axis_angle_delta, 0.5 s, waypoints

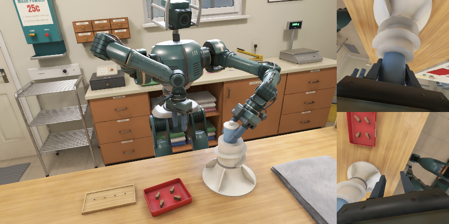R 375 -132 1050, -1 -1 -100, -91 -42 1, 40. L 532 11 1051, -8 -64 -76, 99 -14 1, 55. Base. Camera 1155 -409 1508, -87 26 -43, 32 95 -7

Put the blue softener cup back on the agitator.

right position: 0.1 0.0 0.1
left position: -0.1 0.0 0.4; rotation: 0.83 0.55 0.00 0.8; gripper: 8.0
base: 0.0 0.0 0.0
